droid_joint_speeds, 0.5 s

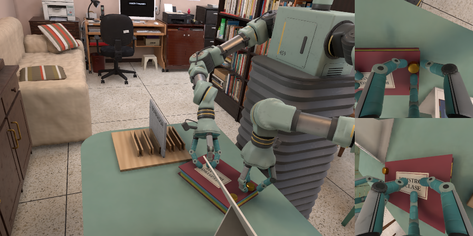R joints 62 6 -88 80 -131 49 -13, 507 189 52, 18 65 -74, -19 -71 -67, 30, tips 0 -23 146, 20 12 146, -19 11 147. L joints 53 57 -70 112 -145 104 158, 418 309 48, 0 0 -100, -75 66 0, 34, tips 0 25 146, 22 -12 146, -22 -13 147. Torso joints 435. Base. Camera 860 791 567, -32 -83 -46, -94 33 7

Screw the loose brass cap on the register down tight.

[0.00, 0.00, 0.00, 0.00, 0.00, 0.00, 0.00, 0.74, 0.000, 0.000, 0.000, 0.000, 0.000, 0.000, 0.000, 0.000, 0.000, 0.00, 0.00, 0.00, 0.00, 0.00, 0.00, 0.00, 0.95, 0.000, -0.020, -0.004, -0.020, 0.011, -0.006, 0.023, 0.014, -0.006, 0.000, 0.000, 0.000, 0.000]
